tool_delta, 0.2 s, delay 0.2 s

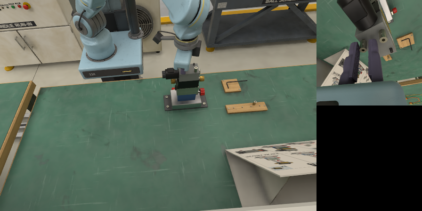R 62 437 447, 1 100 0, 24 0 97, 15. Base. Camera 654, -5 83 56, 100 5 0

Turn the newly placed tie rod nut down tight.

R505497500500500407485 B500500500
